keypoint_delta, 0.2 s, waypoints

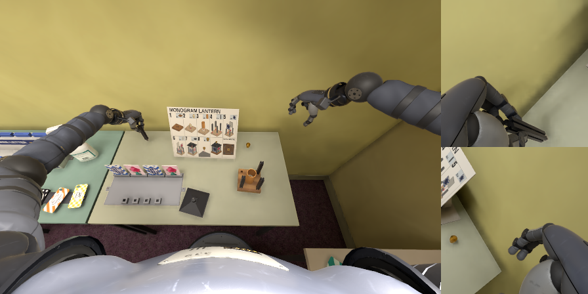R 299 466 444, 0 100 0, -47 0 88, 55, tips 15 12 124, 24 82 126, 7 82 125, -10 40 66, -21 39 59. L -399 645 537, 0 100 0, -26 0 -97, 3, tips 15 -32 124, 16 -56 125, 7 -43 69, -10 -40 61, -21 -39 55. Base. Camera 757, 0 84 55, 100 0 0

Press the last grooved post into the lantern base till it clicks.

R501500500496499503501499496t500500500i500500500m500500500r500500500l499500499 L506462498502500504500500495t501485495i502514494m500500497r500500498l500499498 B500500500
